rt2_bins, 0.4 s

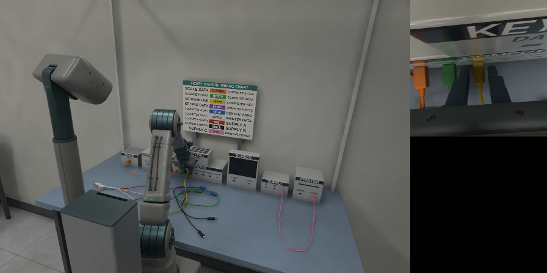R 641 126 51, 48 -1 -88, -1 -100 1, 24. Base. Camera -502 -355 701, 89 30 -33, 33 -94 3

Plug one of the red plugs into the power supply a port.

0 122 127 138 128 128 125 188 128 128 128
